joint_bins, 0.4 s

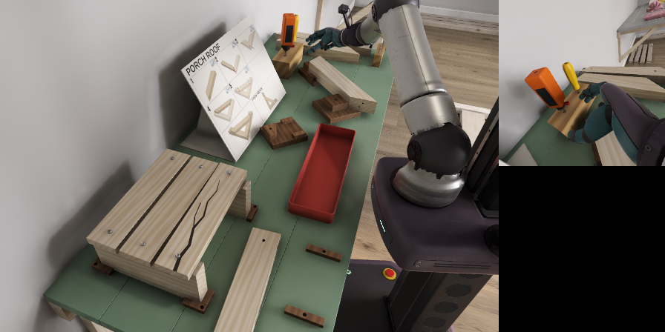R joints 77 59 -18 65 101 42 -40, 259 -721 129, 82 -7 -57, -9 -100 0, 70, tips 15 4 125, 24 89 125, 6 89 125, -10 40 66, -21 39 60. Torso joints 603. Base. Camera 420 599 721, 3 -74 -67, -100 -5 0

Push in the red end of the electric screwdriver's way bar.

125 131 130 126 131 123 126 185 128 128 128 128 128 128 128 128 128 128 128 128 128 128 128 128 128 128 128
